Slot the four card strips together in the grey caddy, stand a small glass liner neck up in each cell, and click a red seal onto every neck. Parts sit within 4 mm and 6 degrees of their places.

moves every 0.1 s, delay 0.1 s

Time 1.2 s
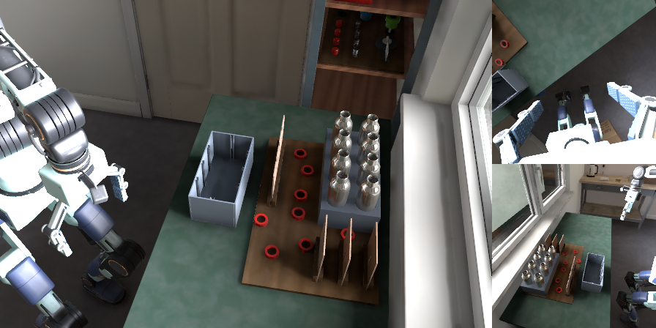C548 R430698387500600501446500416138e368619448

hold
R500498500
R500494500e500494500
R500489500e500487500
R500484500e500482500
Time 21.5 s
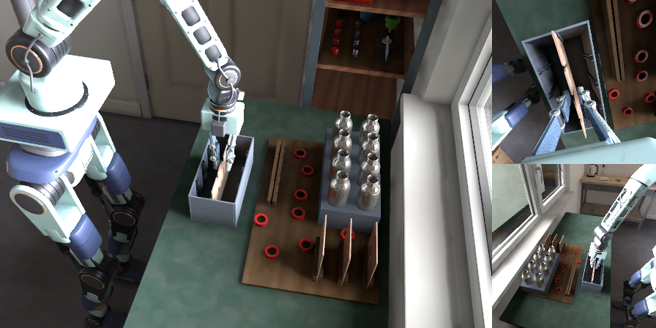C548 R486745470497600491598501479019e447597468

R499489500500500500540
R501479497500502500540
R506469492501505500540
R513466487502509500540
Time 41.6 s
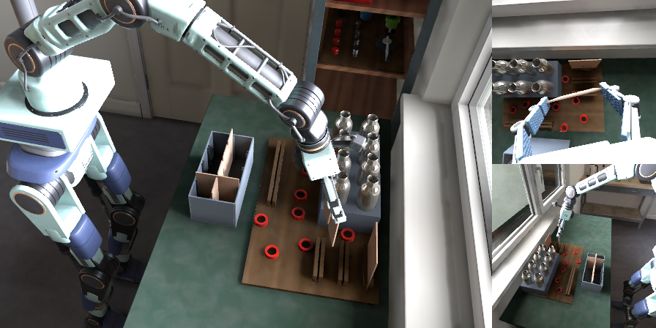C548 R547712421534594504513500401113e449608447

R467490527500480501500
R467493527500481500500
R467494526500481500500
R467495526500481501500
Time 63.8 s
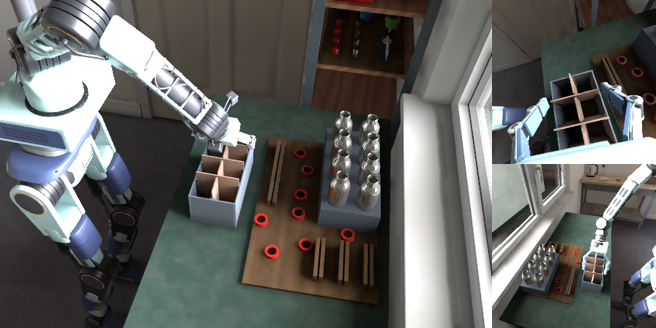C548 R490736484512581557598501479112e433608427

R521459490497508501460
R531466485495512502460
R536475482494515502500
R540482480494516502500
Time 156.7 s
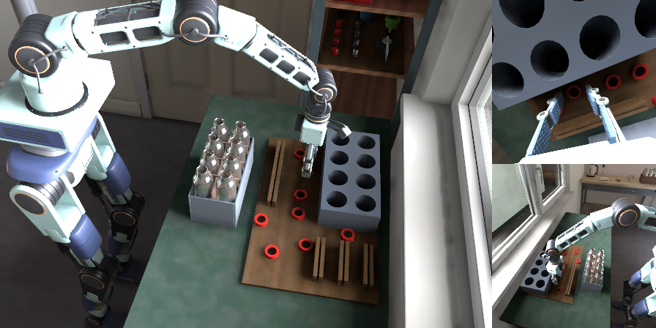C548 R547764485499600500470500405053e475644481

R500508500
hold
R500501500
hold
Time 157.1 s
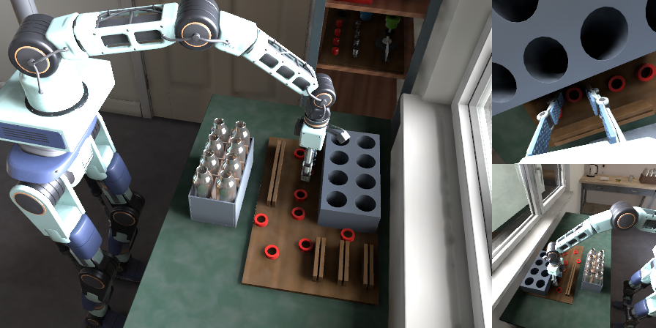C548 R548767485499600500470500405053e476647481

R500500500501501500460
R500500500501501500460
R500500500500500500460
R500500500500500500460
R500500500500500500490
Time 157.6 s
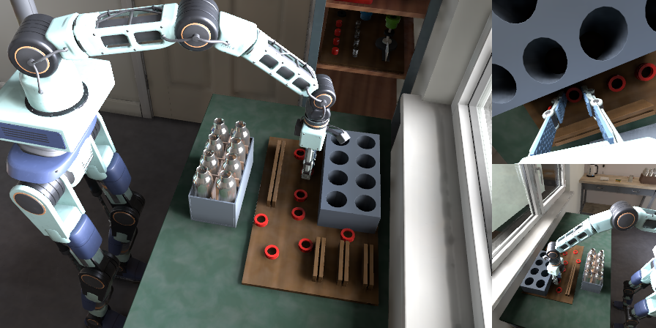C548 R548767485499600501470501405036e476647481

R500500500500500500490
R500500500500500500490
hold
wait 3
R499492500
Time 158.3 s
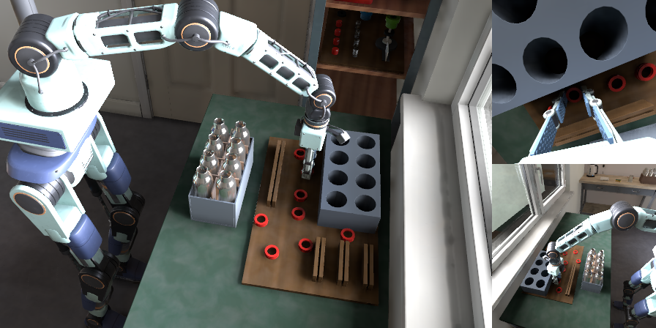C548 R548767485499600501469501405035e476647481

R497482499
R492470496
R485463492
R478460488
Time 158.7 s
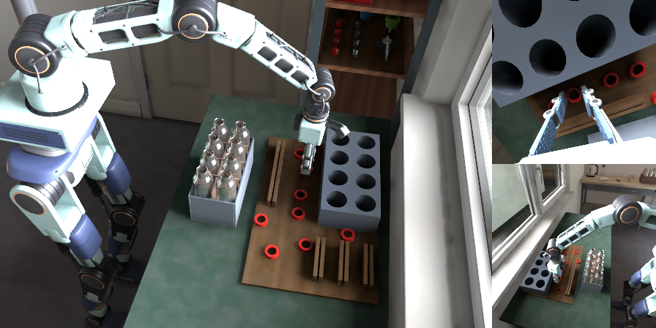C548 R546760485500600501470501405035e474639480

R471461485
R466463483
R463465482
R462469481
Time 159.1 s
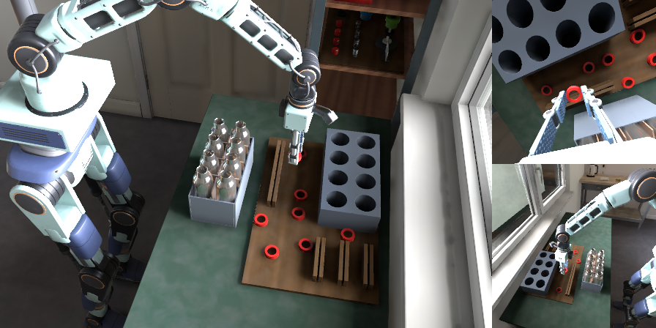C548 R534743478500600501470501405035e465617476

R461470480
R460471479
R460472479
R460473479
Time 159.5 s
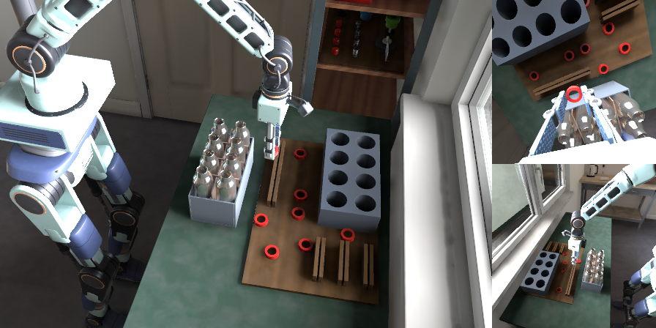C548 R514727469501600501470501405035e447596471

R460473479
R459473478
R459474478
R458477478
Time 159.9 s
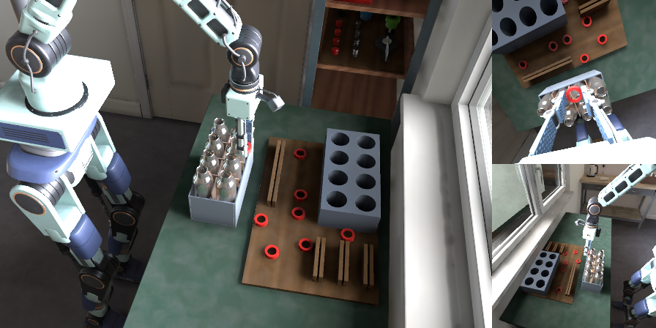C548 R497715460500600501470501405035e430585469

R458482478
R464493481
R474503486
R485509492
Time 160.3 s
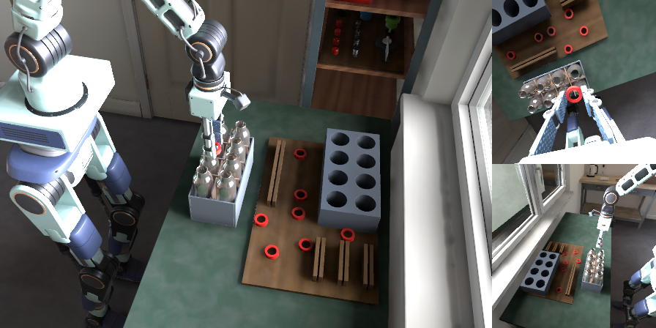C548 R480710451500600501470501405035e418579469

R494510497
R499508499
R500505500
R500503500
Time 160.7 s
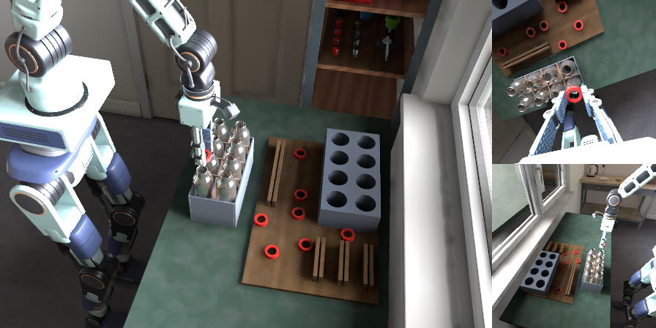C548 R477713450499600501470501405035e420580468

hold
hold
hold
hold
R498505501
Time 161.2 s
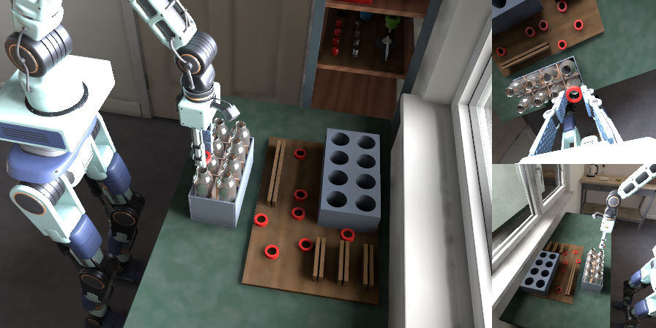C548 R477714450499600501470501405035e420580468

R497511502
R496516503
R496518503
R498517502
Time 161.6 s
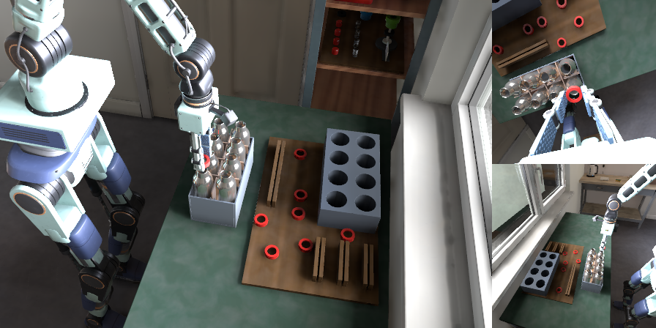C548 R476719451499600501470501405035e422581468

R500514500
R500511500
R499509500
R500508500
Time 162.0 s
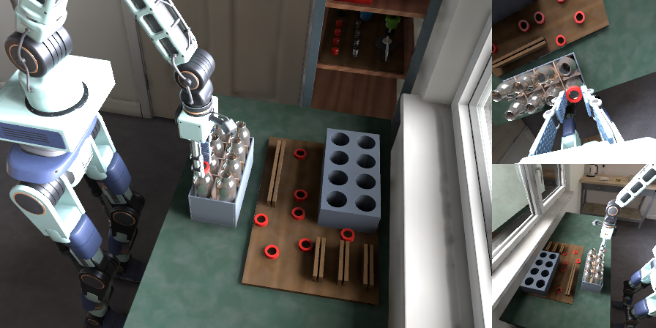C548 R475725451499600501470501405035e427584466

R500509500
R500510500
R499514500
R499517500
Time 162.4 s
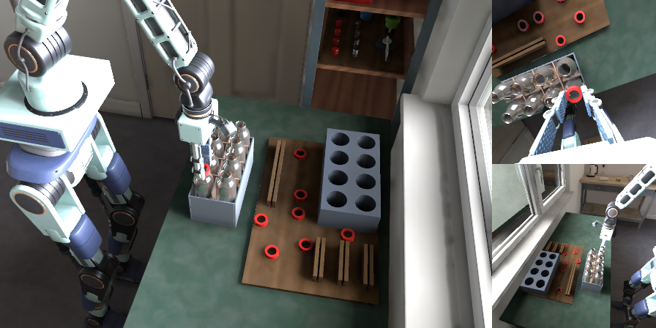C548 R476727451500600501470501405035e429585465

R498518501500499501500
R498516501
hold
hold
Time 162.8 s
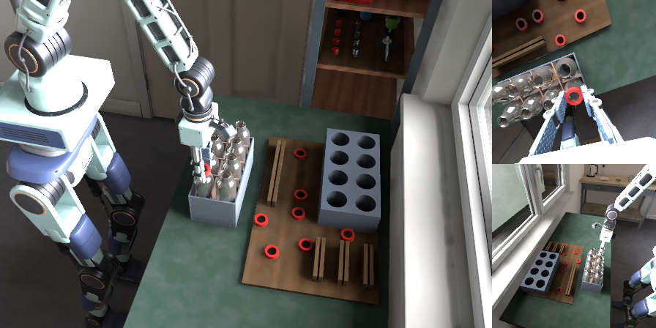C548 R476729451500600501470501404035e430586465

R499505500
R500501500500500501511
R500500500
hold
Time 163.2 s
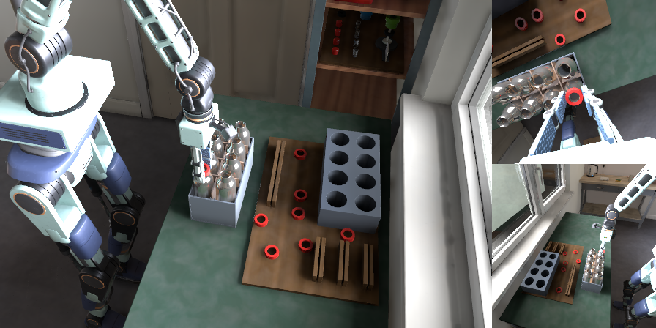C548 R476730451500600501470500405041e430586465

hold
R500498500
R500492500
R501483500500500500508
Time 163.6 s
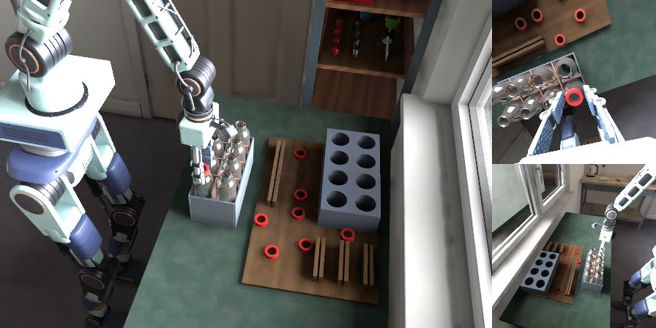C548 R476729451499600501470500404046e430586465

R503473498
R507468495
R515475488
R525486481
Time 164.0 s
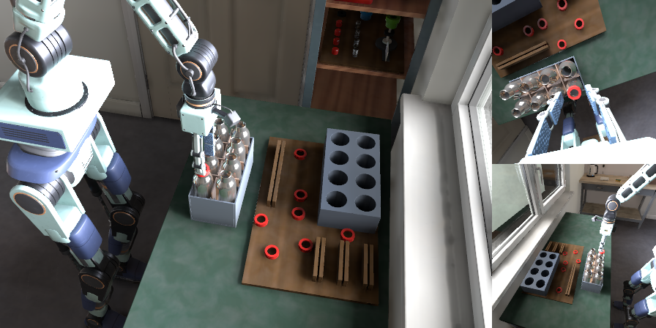C548 R479716448500600500470500404054e423582467

R533501475
R537512472
R538519471
R537523472
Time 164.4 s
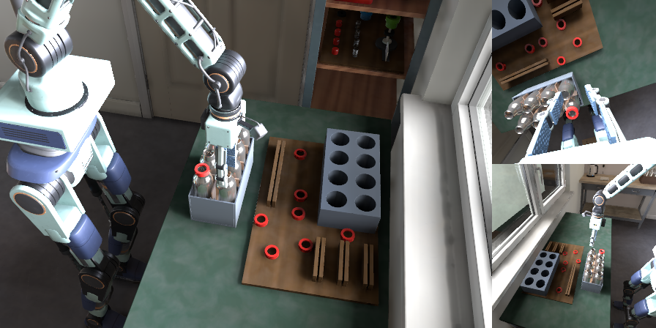C548 R495720436499600501470501404054e435590460

R535527473
R534530474
R531533476
R529537478
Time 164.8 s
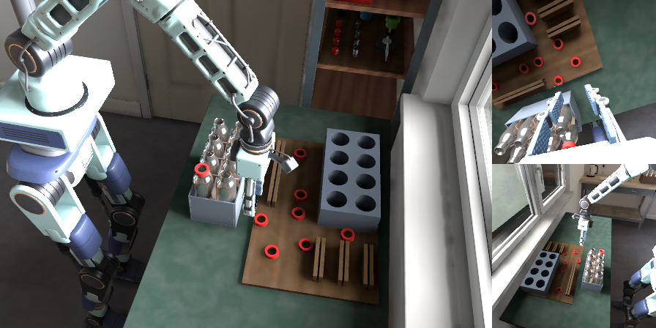C548 R508731426499600501470501405054e446601453

R524540481
R520542485
R514540490
R508534495
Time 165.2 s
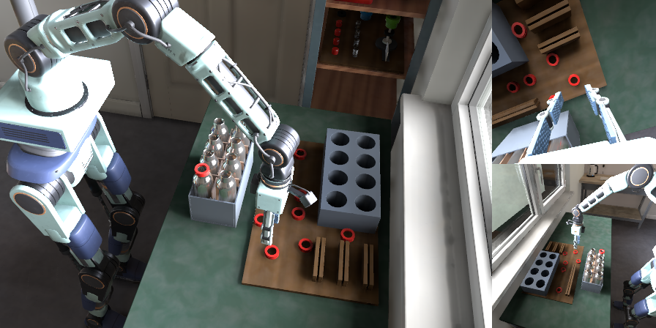C548 R518750418499600502470501405054e459622445

R503524498
R501515499
R501509500
R501505500
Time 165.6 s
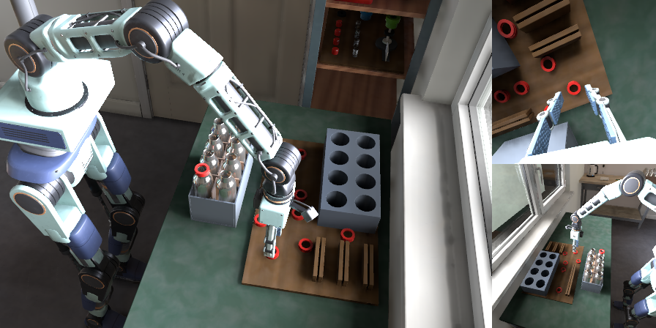C548 R519758418499600501470501405054e461628444

R500502500
hold
hold
hold
hold
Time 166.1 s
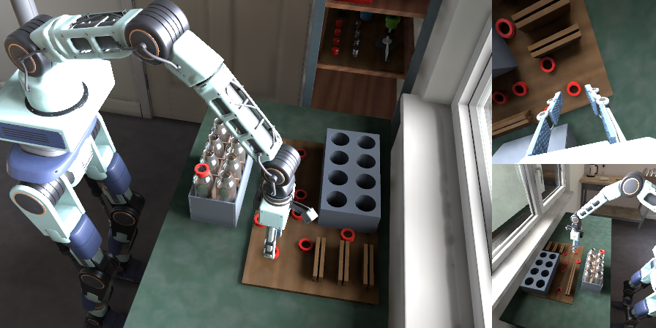C548 R519759418500600501470501405054e461628444

R500506500
R500513501
R500517501
R500517500
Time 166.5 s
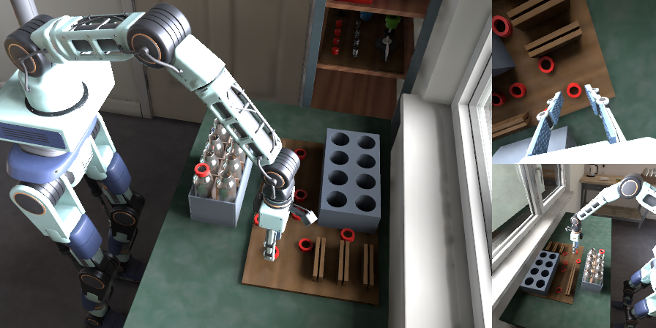C548 R519763418500600501470501405054e463631444

R499513500
R500508499
R500504500
hold
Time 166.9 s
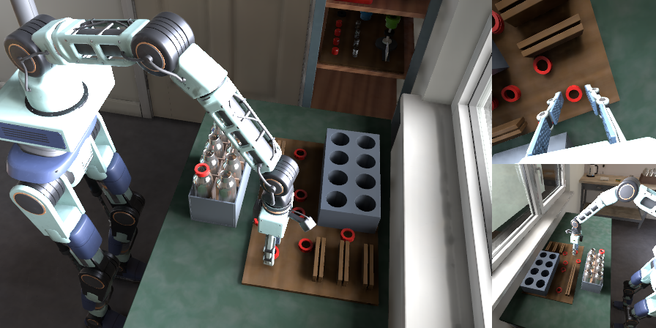C548 R519767418500600501470501405054e463634443

hold
R500499500500500500460
R500499500500500500460
R500500500500500500460
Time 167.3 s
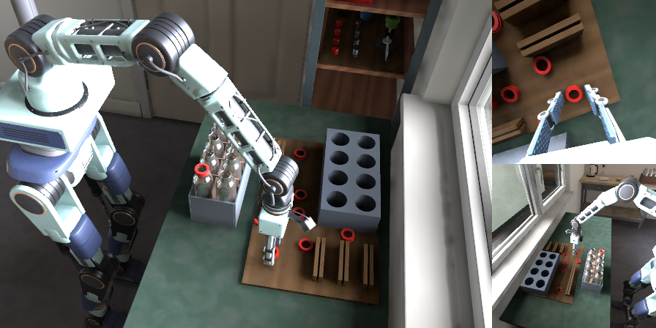C548 R519767418500600501470501405047e464634443

R500500500500500500460
hold
hold
hold
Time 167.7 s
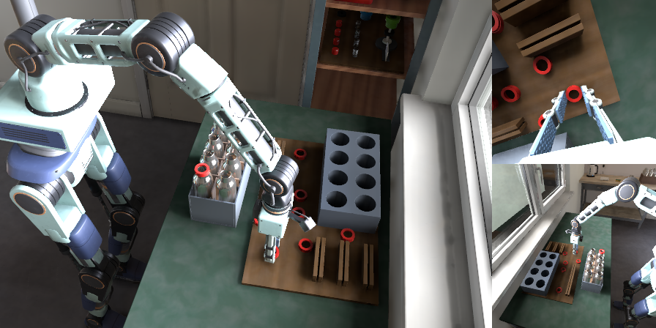C548 R519767418500600501470501405036e463634443

hold
R500492500
R500481500
R499468501
R498459502
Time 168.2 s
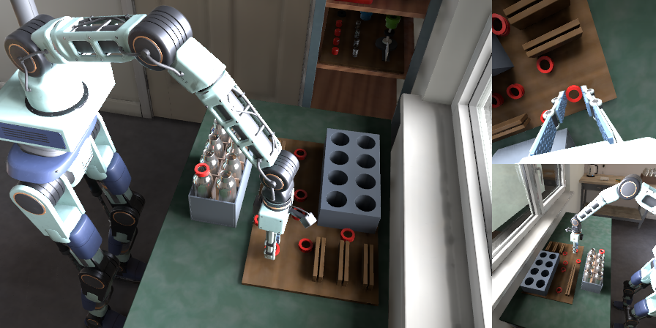C548 R519759418500600501470501405036e461628444

R494454507
R489451514
R483453520
R479457525
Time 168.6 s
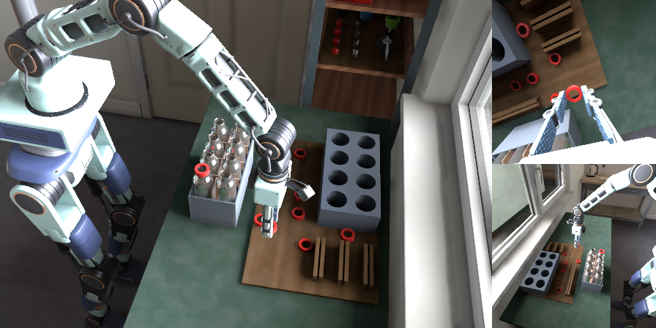C548 R516741422500600500470501405036e456616448

R476463528
R474466531
R471470534
R470472535
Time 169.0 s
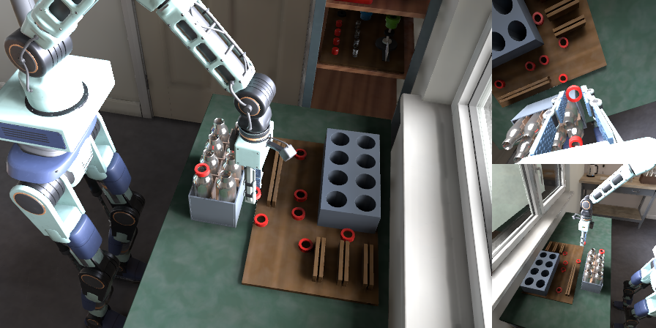C548 R503723437500600500470500405036e441594459

R470474536
R470476537
R469479537
R470483537
